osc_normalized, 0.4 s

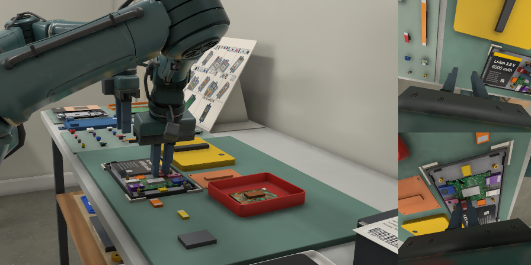R 420 53 36, 0 26 -97, -100 1 0, 11. L 399 241 84, 0 0 -100, 0 -100 0, 32. Base. Camera 118 -780 341, 41 88 -25, 91 -42 2

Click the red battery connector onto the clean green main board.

[-0.002, 0.001, -0.082, 0.000, 0.000, 0.000, 1.00, 0.000, 0.000, 0.000, 0.000, 0.000, 0.000, 0.42, 0.000, 0.000, 0.000]
